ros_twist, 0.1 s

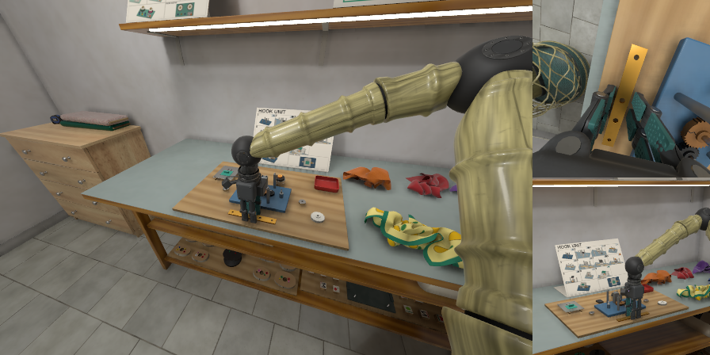R 594 -16 31, -1 0 -100, 92 -40 0, 30. Base. Head -7 32. Camera 139 -11 464, 84 -10 -54, -12 -99 0

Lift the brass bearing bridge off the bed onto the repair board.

twist: {linear: {x: 0.002, y: 0.002, z: 0.011}, angular: {x: 0.00, y: 0.00, z: 0.00}}
gripper: {position: 0.037}
cmd_vel: {linear: {x: 0.000, y: 0.000}, angular: {z: 0.00}}
head: {pan: 0.00, tilt: 0.00}
